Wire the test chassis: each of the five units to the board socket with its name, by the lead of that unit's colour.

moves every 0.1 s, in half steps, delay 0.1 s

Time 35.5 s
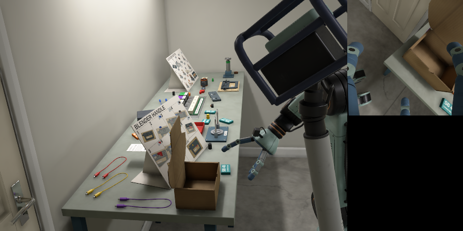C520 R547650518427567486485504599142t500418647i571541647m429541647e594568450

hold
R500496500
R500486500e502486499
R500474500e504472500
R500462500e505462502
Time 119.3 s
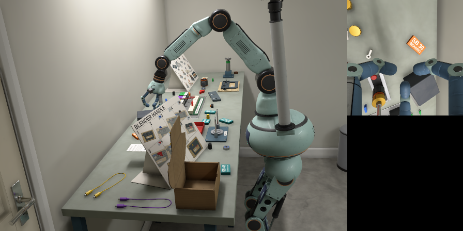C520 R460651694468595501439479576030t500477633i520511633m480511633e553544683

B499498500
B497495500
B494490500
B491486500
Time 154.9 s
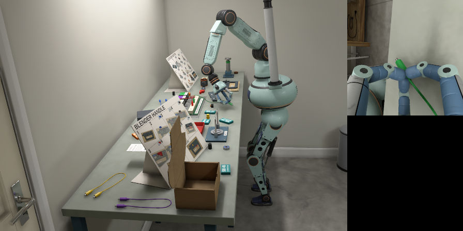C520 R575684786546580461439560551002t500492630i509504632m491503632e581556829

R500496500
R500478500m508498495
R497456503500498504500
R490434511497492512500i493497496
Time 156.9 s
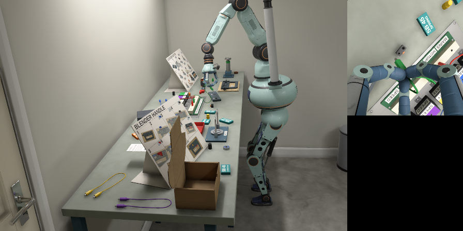C520 R546661812496593464401490486002t500492630i509504633m491503633e603536848

R450488545503470525500
R447488548503470525500
R446486551502470523500
R445484554502470523500
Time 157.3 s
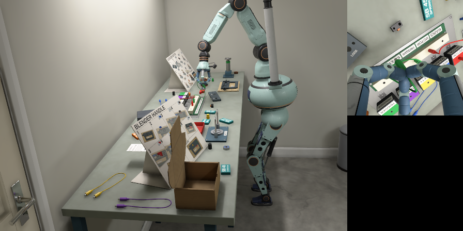C520 R536659821488592463409475467002t500492630i509504633m491503633e602537851

R446484555502468523500
R444484556502468523500
R443484557501468522500
R441486558499468522500
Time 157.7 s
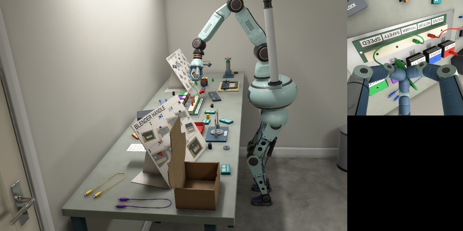C520 R524655833481590460425461447002t500492630i509504633m491503633e599538856

R440492561499466522500
R440502561501466522500
R442516560501468522500
R449544552499474518500
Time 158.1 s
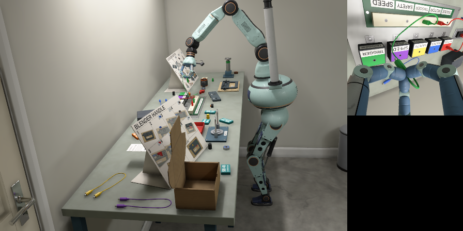C520 R511653846478586455448450431002t500492630i509504633m491503633e591544862

R459564541500480513500
R476562524500488509500
R491548509t500503499i491497494m509497494
R500524500501500502500t500502500i492497495m508497495
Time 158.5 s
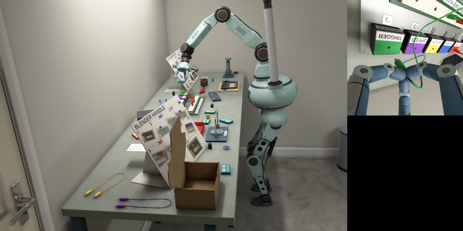C520 R502666855477584450465445424002t500492630i509504633m491503633e579556869

R502508499i493498495
hold
hold
R505506502497498499500
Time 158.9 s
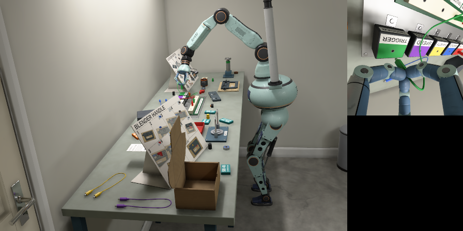C520 R502668855476584451465445424002t500493630i509504633m491504633e579556869

R510512502
R510516502497498497500
R507516501497498497500
R500514500497498499500
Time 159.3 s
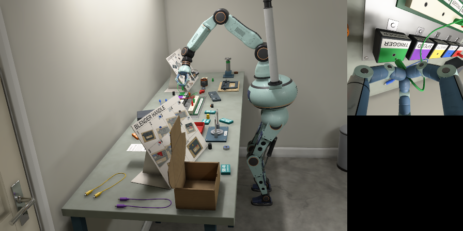C520 R504670855478583449466444424002t500493630i509504633m491504633e578557870

R494512496
R491512495
R494510496
R497508497
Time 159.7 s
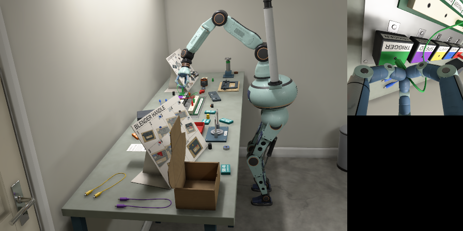C520 R503673854478582448466443425002t500493630i509504633m491504633e576559871

R500508500
hold
R500504500t500502499i491496494m509496494
Rt500503498m510495493
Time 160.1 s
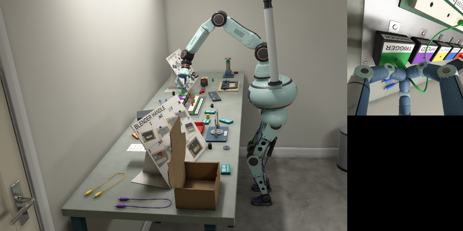C520 R503674854478582448466443425002t500493630i509504633m491504633e575560871

Rt500504498i490495493
R500504500t500505497i488494491m512494491
R500508500t500508495i484492487m516492487
R500512500i483491486m517491486
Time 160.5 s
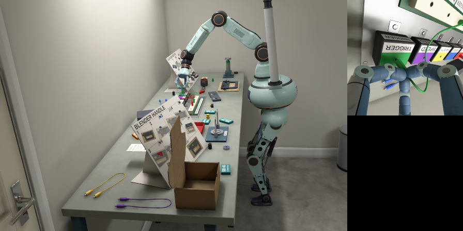C520 R503674854478582448466443425002t500493630i509504633m491504633e575560871

R500516500
R500518500t500507495m517490485
R503516503
R506514504
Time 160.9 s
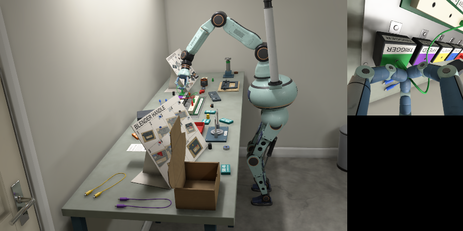C520 R503675854478582447467443425001t500495629i509505633m491505633e575561871

hold
hold
hold
R499514498
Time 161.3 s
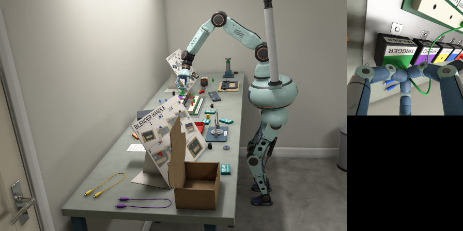C520 R504676855478582447467443425001t500495629i509505633m491506633e575561871

R497518497
R497520497
R499516498
R503516501
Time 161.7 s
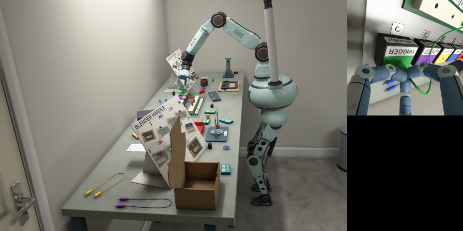C520 R503677854478582447466443425001t500495629i509505633m491506633e574562871

R505516502
R505514502
hold
hold
R504508500
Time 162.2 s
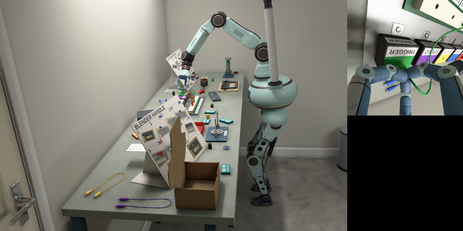C520 R503677855478582447467443425001t500496629i509506633m491506633e574562872

R502504499
R502500499
R502498499
R503496501
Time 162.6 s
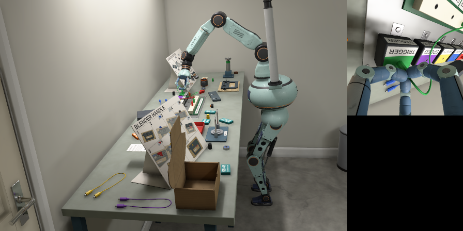C520 R503676855478582448466443425001t500495629i509505633m491505633e575561871

hold
Rt500503498i488494490m512494490
Rt500494502i498500496m502500496
Rt500488503i506505499m494504499
